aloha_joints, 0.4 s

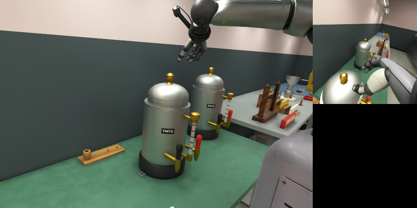R joints 159 23 46 91 100 83 -44, 542 -134 481, 58 14 -80, 20 -98 -2, 44, tips 12 11 105, 20 67 105, 5 68 105, -8 34 55. Torso joints 697. Base. Camera -14 345 525, 80 -53 -29, -53 -84 7
[2.777, 0.402, 0.806, 1.585, 1.750, 1.457, -0.766, 0.55, 0.012, 0.011, 0.105, 0.020, 0.067, 0.105, 0.005, 0.068, 0.105, -0.008, 0.034, 0.055, 0.697, 0.000, 0.000, 0.000]

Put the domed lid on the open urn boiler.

[2.780, 0.441, 0.845, 1.630, 1.728, 1.496, -0.744, 0.55, 0.013, 0.010, 0.105, 0.020, 0.067, 0.106, 0.005, 0.068, 0.105, -0.008, 0.033, 0.055, 0.697, 0.000, 0.000, 0.000]
